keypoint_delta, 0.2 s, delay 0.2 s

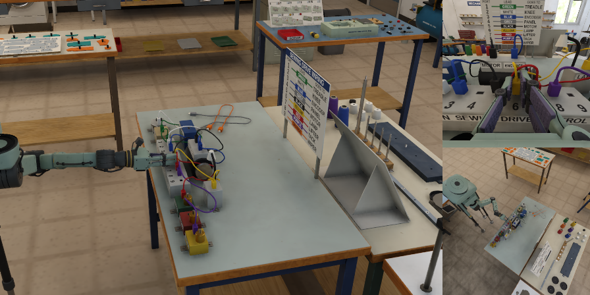R -174 973 1667, 96 11 26, 26 -1 -97, 14. Base. Camera 1060, 1 49 87, 100 -1 0

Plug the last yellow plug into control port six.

R501511500500510495497510506 B500500500
